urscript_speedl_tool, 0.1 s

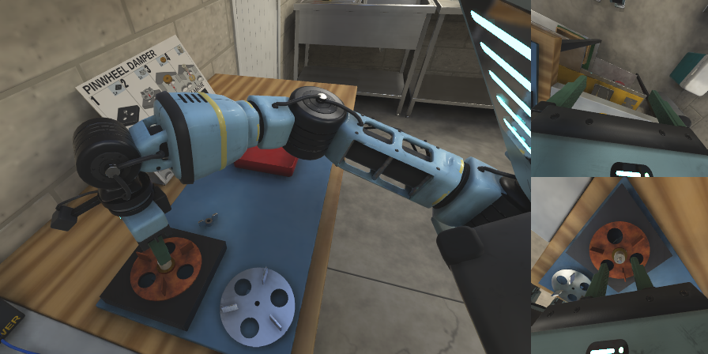R -207 409 279, 0 100 0, -68 0 74, 40. L -20 344 -127, 0 100 0, -10 0 -99, 110. Base. Camera 510, -3 67 75, 100 4 0

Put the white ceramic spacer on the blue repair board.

speedl(in_tool([-0.001, 0.001, 0.088, 0.02, 0.04, -0.05]), a=5) # right
rq_move(163) # right
speedl(in_tool([0.000, 0.000, 0.000, 0.00, 0.00, 0.00]), a=5) # left
rq_move(0) # left
set_base([0.000, 0.000, 0.00])
